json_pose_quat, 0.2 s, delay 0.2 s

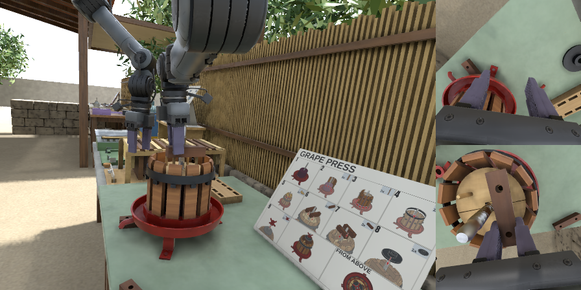R 240 -145 259, 7 -7 -100, -66 -75 0, 25. L 354 66 212, 0 0 -100, 100 -1 0, 60. Base. Camera -334 -479 396, 92 35 -18, 37 -93 9
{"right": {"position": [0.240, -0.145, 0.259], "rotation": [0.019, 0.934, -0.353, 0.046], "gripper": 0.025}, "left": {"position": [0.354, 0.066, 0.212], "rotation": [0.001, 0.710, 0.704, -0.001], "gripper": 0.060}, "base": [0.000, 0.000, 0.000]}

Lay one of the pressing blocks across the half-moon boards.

{"right": {"position": [0.239, -0.145, 0.249], "gripper": 0.014}}
